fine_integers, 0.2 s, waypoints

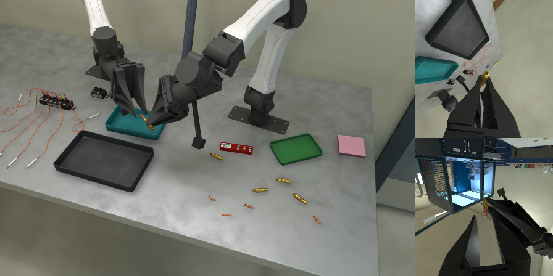R 364 60 195, 51 86 -3, -84 49 -22, 27. L 381 107 189, 29 -81 -51, 57 -28 77, 11. Camera 861 480 763, -62 -29 -73, -42 91 0
36381,5959,19515,-9668,13211,6287,2672,38141,10678,18923,19382,8251,-633,1067

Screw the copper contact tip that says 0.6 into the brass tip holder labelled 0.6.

36374,5786,19256,-12094,10790,3080,2671,38124,10648,18938,19382,8249,-635,611
